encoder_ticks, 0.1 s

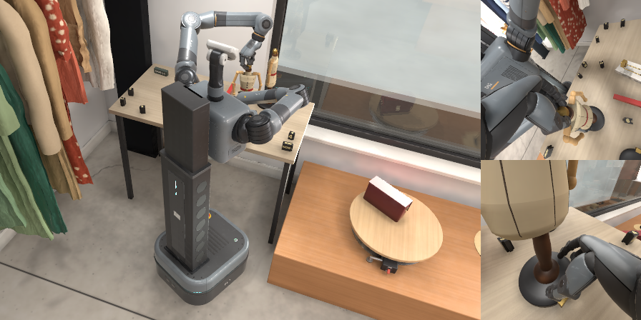R joints 95 17 -101 100 -140 69 -20, 453 156 30, 19 52 -83, 90 -42 -6, 41, tips 19 6 124, 27 84 125, 6 44 74, -13 41 66. L joints 121 70 -108 88 -45 110 31, 460 188 354, 21 -3 -98, 97 -10 21, 20, tips 18 -26 123, 25 -61 125, 6 -64 124, -14 -42 57. Torso joints 578. Base. Camera -967 -1007 1428, 57 47 -68, 69 -72 8
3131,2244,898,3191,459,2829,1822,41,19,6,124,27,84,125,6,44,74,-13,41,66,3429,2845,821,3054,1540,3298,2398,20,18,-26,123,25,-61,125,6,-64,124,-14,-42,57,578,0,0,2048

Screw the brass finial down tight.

3125,2239,894,3181,462,2822,1816,42,17,6,124,27,85,125,6,44,73,-13,41,65,3451,2823,830,3068,1445,3340,2133,5,17,-34,121,25,-57,123,6,-59,123,-13,-42,57,577,0,0,2048
